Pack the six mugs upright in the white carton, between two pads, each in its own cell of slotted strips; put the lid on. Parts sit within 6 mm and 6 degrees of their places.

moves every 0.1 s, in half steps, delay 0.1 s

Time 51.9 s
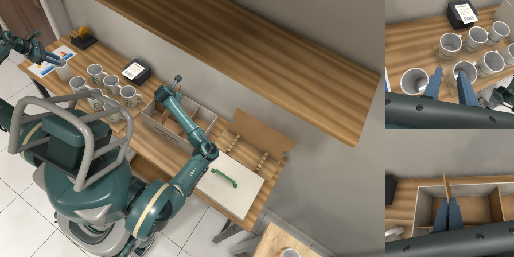C559 R503745445527575560591500459002e533717353 L358735476563573526539500408028e324683387

R510538494500526500500e486506507
R507536495500518500500e492496506
R504534499500510500500e495500503
R502534500
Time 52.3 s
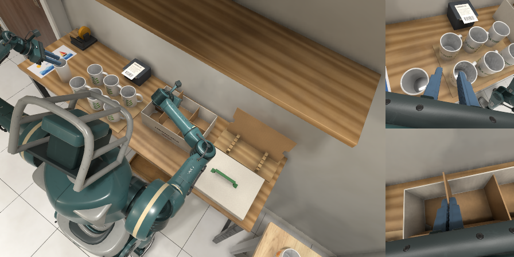C559 R505753444536575555584500445002e530718354 L358735476563573526539500408028e324683387

R500536500
R498538500
R500538500e498506500
R500532500e502496500
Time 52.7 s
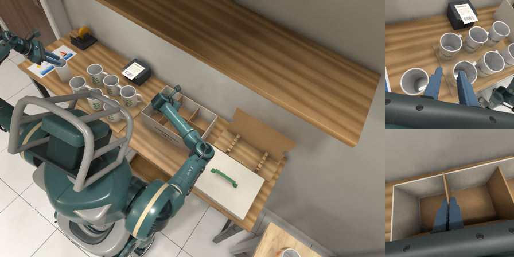C559 R505761444536575555583500445002e529721354 L358735476564573526539500408028e324683387

R500522500e502494500
R500512500
hold
hold
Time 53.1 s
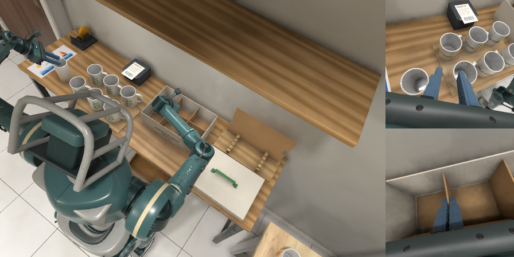C559 R505765444536576554583500445002e530721354 L358735476564573526539500408028e324683387

hold
R500500500500500500512
hold
hold
hold
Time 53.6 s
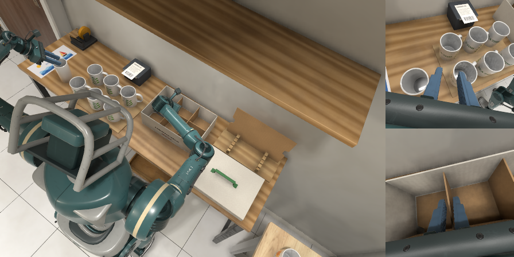C559 R505765444536576554583500445014e530721354 L358735476564573526539500408028e324683387

R500488500
R500466500
R506440493500500498500
R514420483502498498500
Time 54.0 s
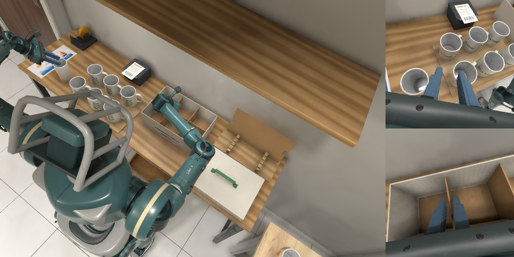C559 R505760444536576555584500445014e530719354 L358735476564573526539500408028e324683387

R532424466504496499540
R552444444507494497540
R565460429509492496540
R568464423509492496540
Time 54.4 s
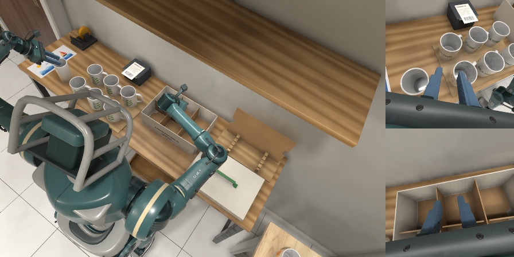C559 R513745434536572559585500448033e541713348 L358735476564573526539500408028e324683387

R566464425507492495540
R567466423507492495540
R567466423509492496540
R567466423509494496540e551480391
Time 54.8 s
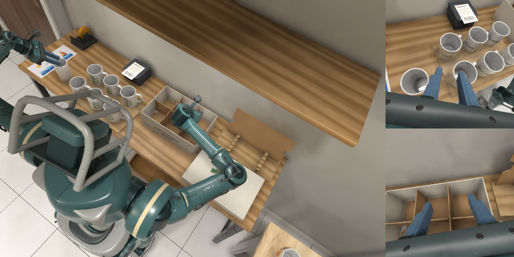C559 R529736415534566567589501454074e560711322 L358735476564572526538500408028e324683387

R567466423509494496536e542472384
R567464423509492498500
R566464425509492498500
R566466425507492495500
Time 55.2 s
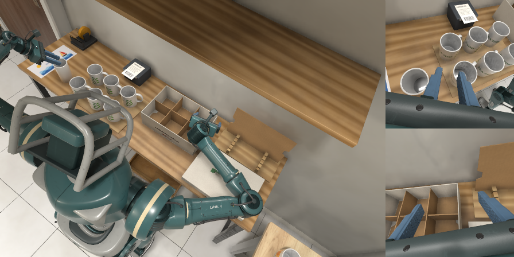C559 R542729400532561573591502459105e566706302 L358735476564572526538500408028e324683387

R566464425507492495500
R566464425509492496500
R567466423509492496500
R567466423509492496500
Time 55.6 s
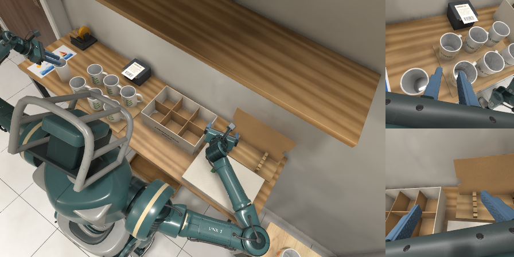C559 R558721381529554579594501466110e563699266 L358735476564572526539500408028e324683387

R566464425509492496500
R563464428509494496500
R552472440507496497500
R538480457505496497500
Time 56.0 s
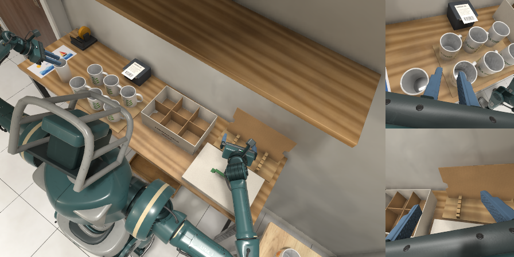C559 R571713366526548584595500470110e552692245 L358734476564572526539500408028e324683387

R522488476
R508496490502498500500
Re498508498
hold
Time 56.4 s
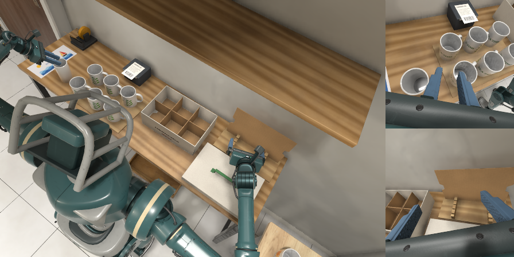C559 R574712362525547585596500472110e549692242 L358735476564573526539500408028e324683387

hold
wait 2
R500500500
B499496502
B496489504
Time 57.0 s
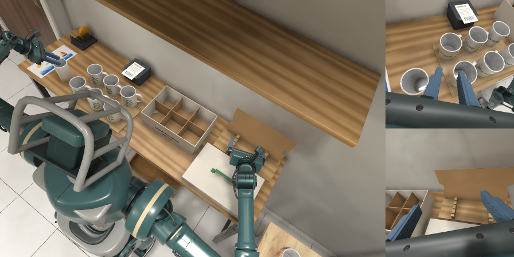C559 R574712363525547585596500472110e549692242 L358735476564573526539500408028e324683387

B494481507
B492474510
B491470512
B490469512
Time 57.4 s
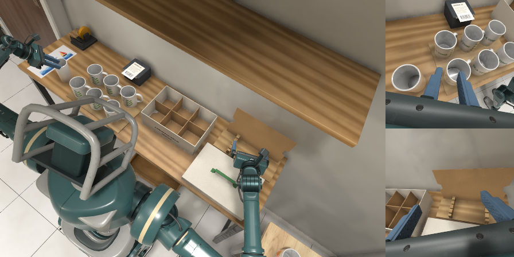C559 R579712359523547585597500474110e559692237 L360735467563573528541500409028e330683375

B490469511
B491472511
B493477509
B495483507
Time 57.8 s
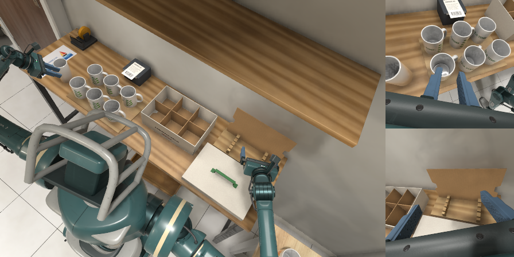C559 R586712354520547586597500477110e568692232 L364734455562573530544500410028e335683364

B497490504
hold
hold
hold
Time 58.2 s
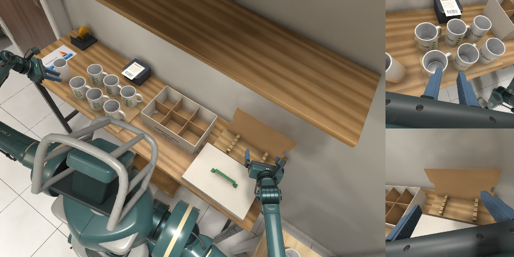C559 R589712352519547586598500479110e573692231 L365734451561573531545500411028e338683359

hold
hold
hold
hold
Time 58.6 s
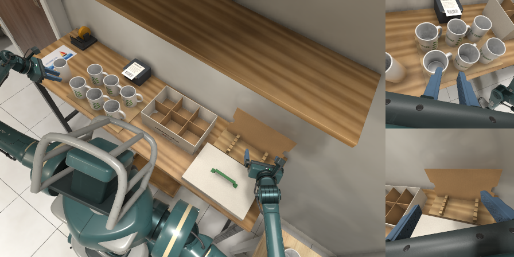C559 R589712353519547586598500479110e572692231 L365734451562573531545500411028e338683359

L507520506
L516544510
L525568516
L532584522
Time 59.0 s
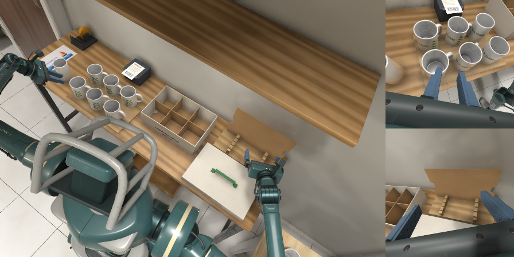C559 R589712353519547586598500479110e572692231 L367741452561573531545500411028e338686361

L538588523500502500500
L540582521
L537564519
L533548516
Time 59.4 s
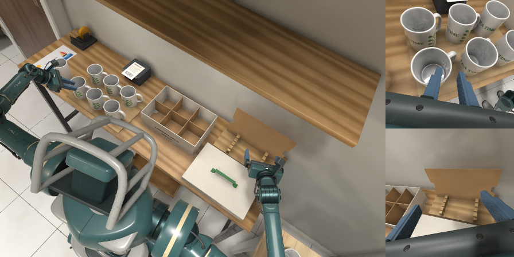C559 R589712353519547586598500479110e572692231 L376759457562573530544499410028e340698367

L528532514
L522526511
L513514507
hold
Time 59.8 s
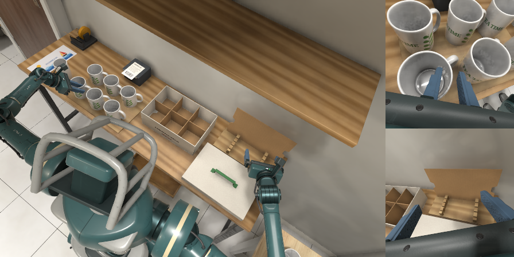C559 R589712353519547586598500479110e572692231 L381766460562573530544500410028e343706370

hold
L500500500500500500472
hold
hold
hold
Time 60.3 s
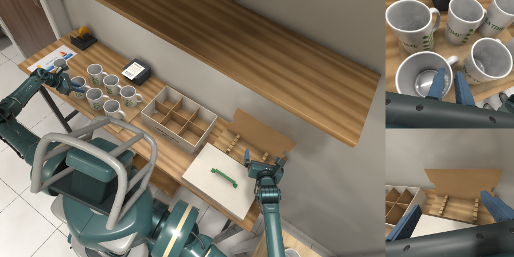C559 R589712353519547586598500479110e572692231 L382766460562573530544500410015e344707370

hold
hold
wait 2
L500476500
L500450500
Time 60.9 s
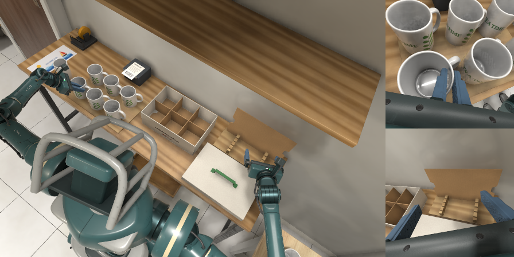C559 R589712353519547586598500479110e572692231 L382766460562573530544499410011e344707370

L500420502
L500400500
L500390500502498498500
L504390499
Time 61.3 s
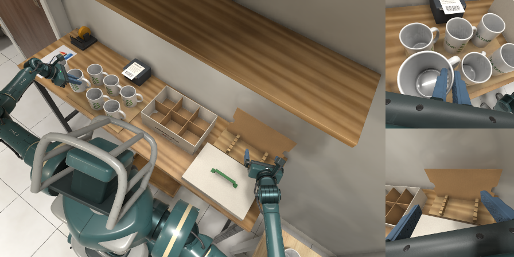C559 R589712353519547586598500479110e572692231 L381748460562573530544499410011e342701369

L526404495502498500500
L551424491502496500500
L577456485500492498500
L595484480500488498500
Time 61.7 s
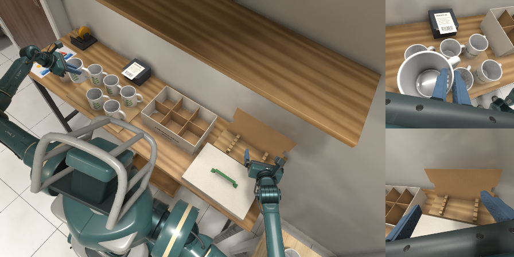C559 R589712353519547586598500479110e572692231 L389730458561573532547500412011e341697367

L606498477502488498500
L606498477502488498500
L603498478500488498500
L605498479500490498500
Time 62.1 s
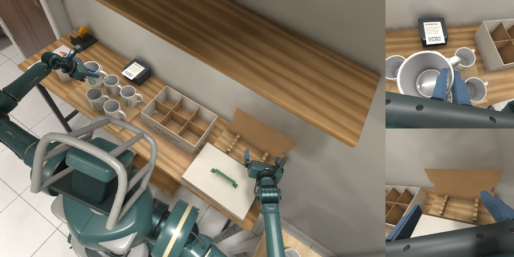C559 R589712353519547586598500479110e573692231 L412729453557573538555500417010e341697367

L605498479500490498500
L603500478500488498500e539542544
L603500478500488498500e547538547
L603498478502488498500e560542552
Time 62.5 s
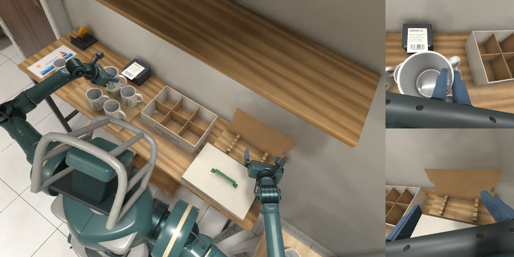C559 R589712353519547586598500479110e573692231 L434729449554572543562500422010e348707376

L603500478502488498500e568544552
L603500478500488498500
L603500478500488500500
L604498476500488500500
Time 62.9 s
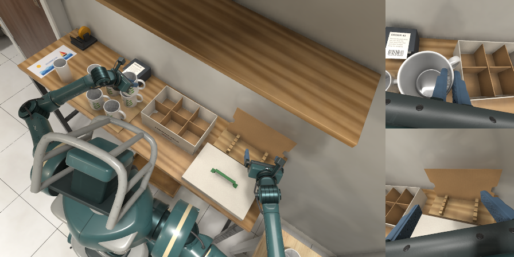C559 R589712353519547586598500479110e572692231 L460730444549572548570500429010e368718390

L604498476500488498500
L601500480500490498500
L599500479500490500500
L591500479500490500500
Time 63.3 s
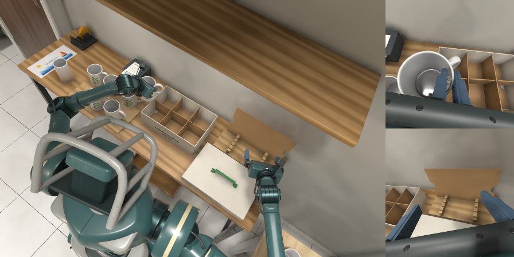C559 R589712353519547586598500478110e572692231 L480730439546572552575499434010e384722397

L569498483502492498500
L543498489502494498500
L522498495
hold
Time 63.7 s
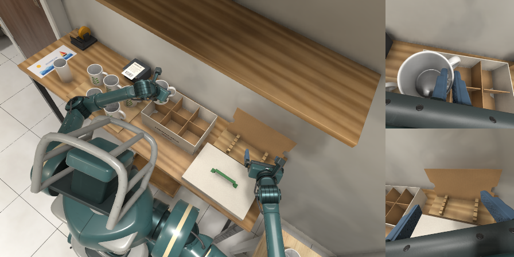C559 R589712353519547586598500479110e572692231 L493730436543572555579500439010e401723400

hold
hold
L498498500500500502500
L502498502
L511502517502498502500
